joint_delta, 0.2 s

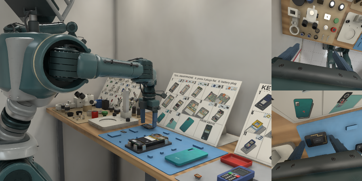R joints 83 1 -104 49 -86 75 -131, 564 -12 28, -1 0 -100, -1 -100 0, 81. L joints -6 110 18 105 113 -96 21, 365 430 296, 0 0 -100, 0 -100 0, 110. Torso joints 342. Base. Camera -278 -1026 415, 59 79 -17, 80 -60 1

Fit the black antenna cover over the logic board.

R499502499504498497503500 B500500500
